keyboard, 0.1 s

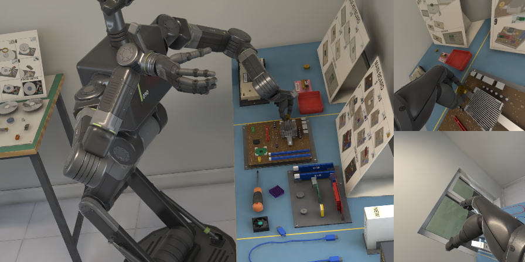R -97 783 1345, 100 -1 6, 6 5 -100, 96, tips 15 -12 123, 21 106 124, 4 106 125, -13 107 122, -28 104 102. L 115 1378 1907, -1 100 -1, -55 -1 -84, 11, tips 15 -29 124, 15 -64 125, 6 -45 63, -10 -42 56, -22 -42 51. Base. Camera 1435, -10 59 80, 99 16 0

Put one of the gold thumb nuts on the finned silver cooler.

L> f2 x11
